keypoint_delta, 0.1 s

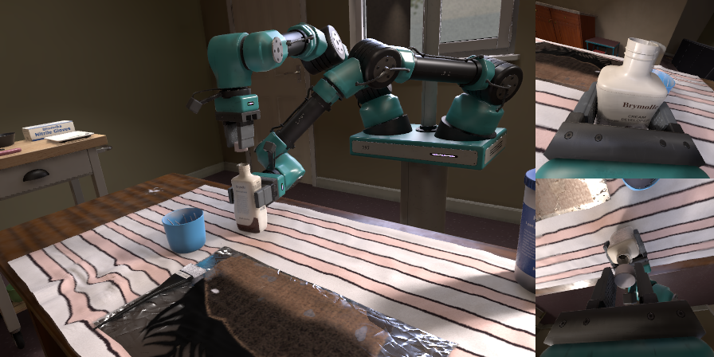R -81 169 806, -3 100 -2, -70 -1 71, 31. L -84 300 796, -56 0 -83, -83 0 56, 69. Camera 394, -3 31 95, 99 10 0

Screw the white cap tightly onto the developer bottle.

R499505499498500506509500495 L500501500504500497496500503
